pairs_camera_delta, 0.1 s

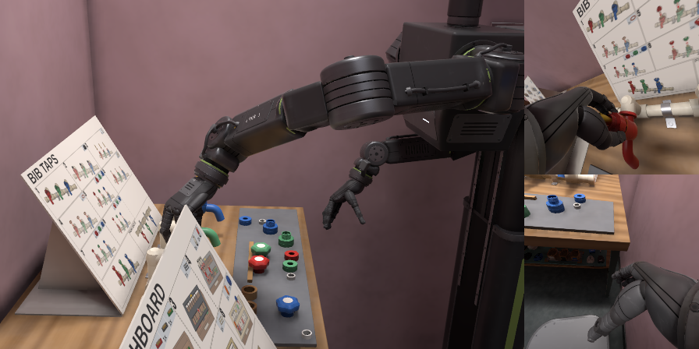R 216 128 1452, 6 97 -23, -89 16 43, 81, tips 13 -10 103, 18 89 104, 3 90 105, -11 90 102, -24 88 86. L -146 117 1018, -2 94 33, 81 -18 56, 28, tips 14 -18 104, 20 -58 105, 4 -60 105, -8 -33 51, -18 -33 46. Camera 570, 3 -94 -33

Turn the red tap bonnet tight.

R: position x=+0 y=+0 z=+0 rotation rx=+0.1 ry=+0.0 rz=+0.0 | L: position x=+0 y=-1 z=-1 rotation rx=-0.8 ry=+32.6 rz=+11.4 grip=-15 thumb thumb_x=+2 thumb_y=-26 thumb_z=-9 index index_x=-2 index_y=+13 index_z=-3 middle middle_x=+0 middle_y=+9 middle_z=-3 ring ring_x=+0 ring_y=+0 ring_z=-1 little little_x=+0 little_y=+0 little_z=-1
